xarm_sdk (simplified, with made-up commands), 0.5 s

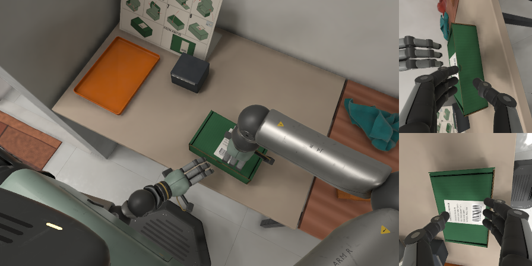R 482 -98 134, 19 1 -98, -98 -3 -19, 64, tips 0 -41 145, 23 43 147, 0 41 147, -23 41 147. L 376 -27 76, 85 -39 -36, -30 21 -93, 27, tips 0 23 145, 23 -22 147, 0 -22 146, -23 -23 147. Base. Camera 186 -108 942, 32 17 -93, 53 -85 2
right.set_servo_cartesian([481.5, -98.5, 133.8, -169.2, 0.2, -88.4])
right.set_gripper_position(433)
right.move_thumb(0.0, -40.5, 144.7)
right.move_index(23.0, 43.0, 147.3)
right.move_middle(0.0, 41.4, 147.0)
right.move_ring(-23.0, 40.9, 146.7)
left.set_servo_cartesian([376.4, -26.9, 76.0, -111.1, 3.4, -115.9])
left.set_gripper_position(183)
left.move_thumb(0.0, 23.1, 144.7)
left.move_index(23.0, -21.6, 146.6)
left.move_middle(0.0, -21.7, 146.4)
left.move_ring(-23.0, -22.6, 146.7)
base.move(0.0, 0.0, 0.0)

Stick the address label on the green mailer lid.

right.set_servo_cartesian([480.6, -217.6, 170.2, -169.1, -0.1, -88.4])
right.set_gripper_position(501)
right.move_thumb(0.0, -46.9, 144.7)
right.move_index(23.0, 45.6, 146.6)
right.move_middle(0.0, 45.2, 146.6)
right.move_ring(-23.0, 45.0, 146.7)
left.set_servo_cartesian([368.9, 64.1, 100.2, -110.8, 3.7, -115.9])
left.set_gripper_position(270)
left.move_thumb(0.0, 29.1, 144.7)
left.move_index(23.0, -27.6, 146.7)
left.move_middle(0.0, -27.4, 146.4)
left.move_ring(-23.0, -28.7, 146.7)
